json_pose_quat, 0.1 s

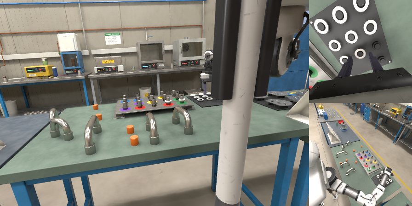R 794 -151 55, 0 0 -100, -21 -98 0, 47. Base. Camera -144 342 313, 95 -15 -29, -17 -98 -6
{"arm": {"position": [0.794, -0.151, 0.055], "rotation": [0.000, 0.994, -0.108, 0.001], "gripper": 0.047}, "base": [0.000, 0.000, 0.000]}

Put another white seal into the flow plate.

{"arm": {"position": [0.795, -0.150, 0.048], "rotation": [0.001, 0.994, -0.108, 0.001]}}
